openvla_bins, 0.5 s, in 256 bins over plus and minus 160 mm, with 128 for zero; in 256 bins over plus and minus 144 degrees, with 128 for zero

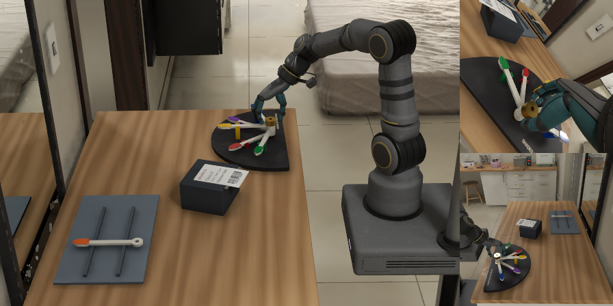R 111 -95 2022, 4 86 51, -99 11 -12, 40, tips 13 13 105, 20 65 105, 5 65 105. Base. Camera 1852, -3 -86 -50

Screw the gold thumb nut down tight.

128 129 129 126 84 102 95 128 133 128 128 124 128 128 124 128 128 128 128
